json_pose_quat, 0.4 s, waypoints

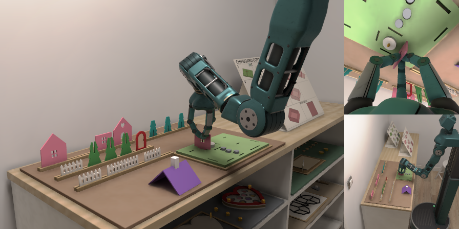R 423 -183 875, 10 -6 -99, 14 99 -5, 0, tips 0 -11 152, 6 3 152, -6 4 151. Base. Camera -107 744 1193, 56 -80 -23, -82 -57 -1
{"arm": {"position": [0.423, -0.183, 0.875], "rotation": [0.052, 0.067, 0.996, -0.028], "gripper": 0.000, "thumb": [0.000, -0.011, 0.152], "index": [0.006, 0.003, 0.152], "middle": [-0.006, 0.004, 0.151]}, "base": [0.000, 0.000, 0.000]}

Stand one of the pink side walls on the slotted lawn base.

{"arm": {"position": [0.423, -0.183, 0.870], "thumb": [0.001, 0.005, 0.143], "index": [-0.006, -0.009, 0.142], "middle": [0.006, -0.005, 0.142]}}
